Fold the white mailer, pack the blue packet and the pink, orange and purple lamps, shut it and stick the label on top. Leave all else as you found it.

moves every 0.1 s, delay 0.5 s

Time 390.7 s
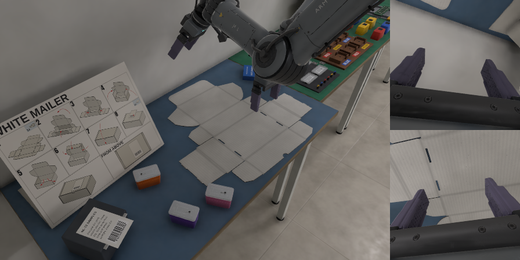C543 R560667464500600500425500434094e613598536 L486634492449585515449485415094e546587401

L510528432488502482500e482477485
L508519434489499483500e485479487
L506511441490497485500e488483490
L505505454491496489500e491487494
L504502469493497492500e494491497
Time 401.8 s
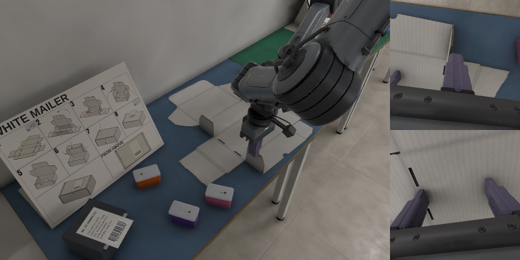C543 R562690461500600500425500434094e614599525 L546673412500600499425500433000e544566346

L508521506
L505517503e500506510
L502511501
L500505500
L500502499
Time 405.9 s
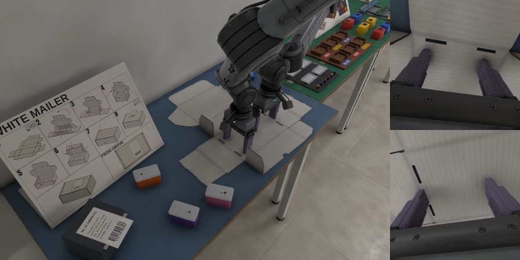C543 R562685462500600500425500434094e615599528 L536690437500600500434500575080e526567384

R510495540501500500469
R509497540e526483509
R506503540500500500500e526485500
R505509537e522490493
R504507522e512495495
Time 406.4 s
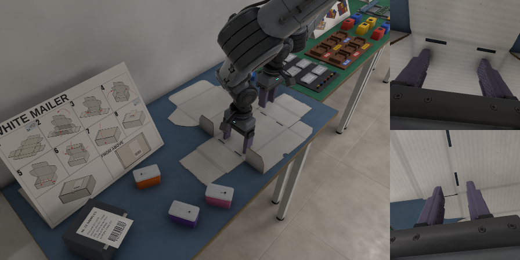C543 R566677481500600499425500434031e628593540 L536690437500600500434500575080e526567383

R502502508e503498500
Re499500501 L500512499500500500500
hold
hold
hold
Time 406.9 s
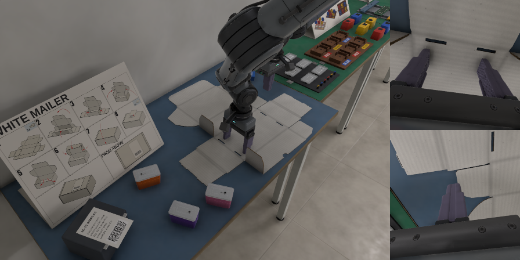C543 R570678502500600499425500434000e643585542 L536690437500600500434500575080e526567384

hold
hold
R501500502
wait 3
R500511501
R500523501
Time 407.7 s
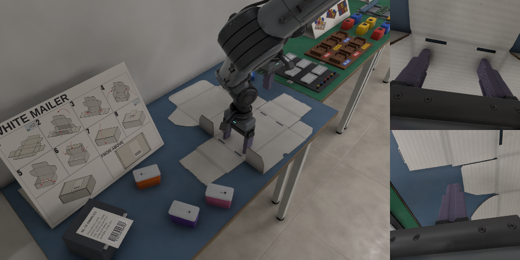C543 R571678504500600500425500434000e644584541 L536690437500600500434500575080e526567384

R500523500
R500519500
R500515500
R499510500
R497505498
R495501497
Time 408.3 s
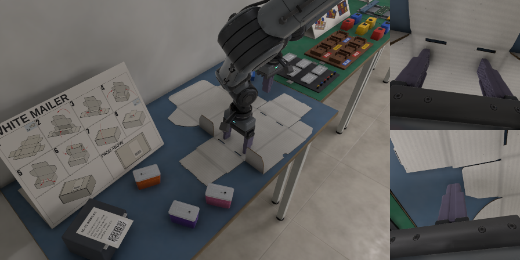C543 R571684504500600500425500434000e642586541 L536690437500600500434500575080e526567384

R494501495
R496501497
R497497498
R497493498
R496489497
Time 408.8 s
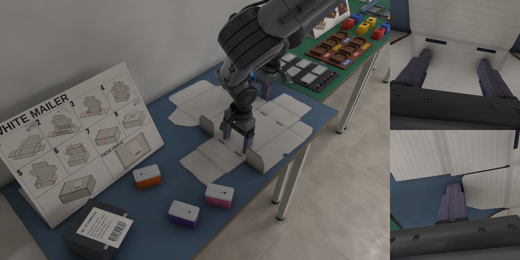C543 R571690504500600500425500434000e639588539 L536690437500600500434500575080e526567384

R495487496
R494485495
R492484493
R489483491
R487483489
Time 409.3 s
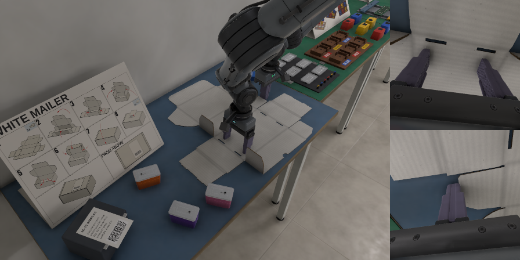C543 R569689503501600500425501434000e638588539 L536690437500600500434500575080e526567384

R484484486
R482487485
R480491483
R480494483
R481496484
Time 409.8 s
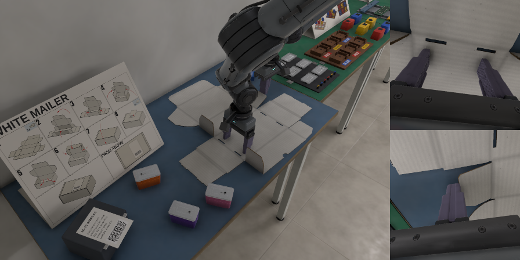C543 R567681501501600501425502434000e639588539 L536690437500600500434500575080e526567383

R481500483
R480505482
R480509483
R482513485
R485516487
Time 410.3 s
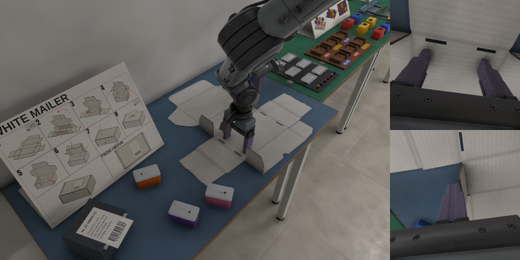C543 R558674493500600500425500434000e632592537 L536690437500600500434500575080e526567384

R489519491
R492520494
R496517497
R499512499
R500506500
